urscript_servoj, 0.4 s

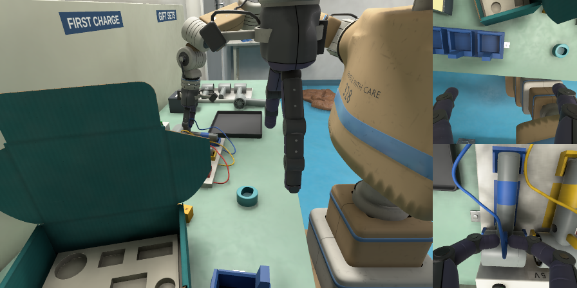R joints 115 20 -124 75 -65 19 62, 520 -259 67, 14 -2 -99, 11 99 0, 9, tips 0 -14 130, 0 11 131. L joints 157 29 -119 113 -76 52 -104, 319 240 273, 0 0 -100, 0 -100 0, 126, tips 0 75 146, 0 -74 147. Torso joints 393. Base. Camera 377 517 419, 6 -88 -47, -100 -4 -5
servoj([2.0035, 0.3467, -2.1633, 1.3047, -1.1407, 0.3319, 1.0746]) # right
rq_move(237) # right
set_thumb([0.000, -0.014, 0.130]) # right
set_index([0.000, 0.011, 0.131]) # right
servoj([2.7465, 0.5084, -2.0687, 1.9757, -1.3280, 0.9111, -1.8118]) # left
rq_move(0) # left
set_thumb([0.000, 0.075, 0.146]) # left
set_index([0.000, -0.074, 0.147]) # left
set_torso([0.393])
set_base([0.000, 0.000, 0.0000])

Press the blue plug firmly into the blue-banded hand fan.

rq_move(250) # right
set_thumb([0.000, -0.012, 0.130]) # right
set_index([0.000, 0.007, 0.130]) # right
